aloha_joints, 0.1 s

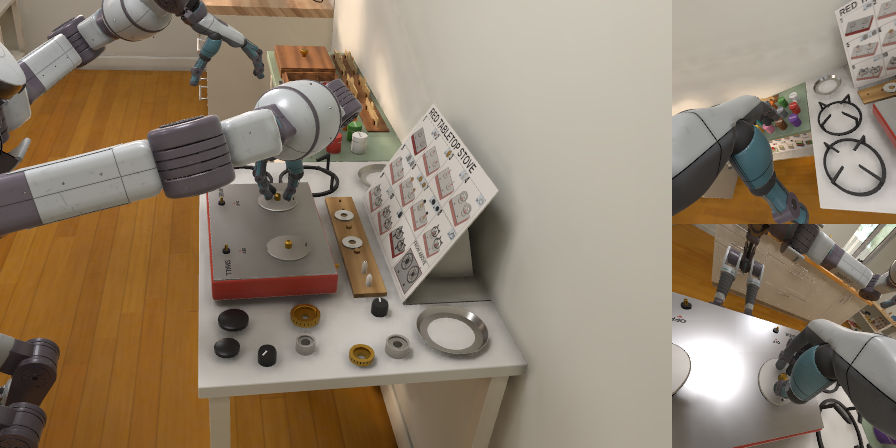R joints 145 9 -111 66 -30 91 74, 742 103 93, 1 1 -100, -91 41 0, 19, tips 21 38 154, 34 78 155, 9 78 154. L joints 129 76 -59 121 73 -100 57, 643 415 244, 1 0 -100, -94 -34 -1, 119, tips 22 29 142, 30 -145 144, 6 -145 145. Torso joints 268. Base. Camera 576 -1195 843, 19 82 -53, 98 -18 8
[2.250, 1.319, -1.032, 2.103, 1.279, -1.753, 1.003, 1.00, 0.022, 0.029, 0.142, 0.030, -0.145, 0.144, 0.006, -0.145, 0.145, 2.537, 0.153, -1.944, 1.153, -0.520, 1.589, 1.285, 0.16, 0.021, 0.038, 0.154, 0.034, 0.078, 0.155, 0.009, 0.078, 0.154, 0.268, 0.000, 0.000, 0.000]

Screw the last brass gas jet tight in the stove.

[2.250, 1.319, -1.032, 2.104, 1.280, -1.752, 1.003, 1.00, 0.022, 0.030, 0.142, 0.030, -0.145, 0.144, 0.006, -0.146, 0.145, 2.511, 0.025, -1.922, 1.029, -0.665, 1.894, 0.866, 0.16, 0.022, 0.038, 0.154, 0.034, 0.078, 0.154, 0.009, 0.078, 0.155, 0.268, 0.000, 0.000, 0.000]
